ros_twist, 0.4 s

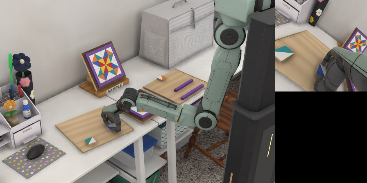R 514 258 16, 0 0 -100, 100 1 0, 20, tips 22 28 128, 23 82 130, 8 52 89, -13 48 79. Base. Camera -896 1241 1283, 66 -54 -53, -63 -78 1

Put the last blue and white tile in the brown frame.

twist: {linear: {x: 0.002, y: -0.012, z: 0.073}, angular: {x: 0.00, y: 0.00, z: 0.00}}
gripper: {position: 0.004}
thumb: {thumb_x: 0.001, thumb_y: 0.008, thumb_z: -0.002}
index: {index_x: 0.002, index_y: -0.006, index_z: -0.002}
middle: {middle_x: 0.000, middle_y: 0.000, middle_z: -0.013}
ring: {ring_x: 0.000, ring_y: 0.000, ring_z: -0.008}
cmd_vel: {linear: {x: 0.000, y: 0.000}, angular: {z: 0.000}}
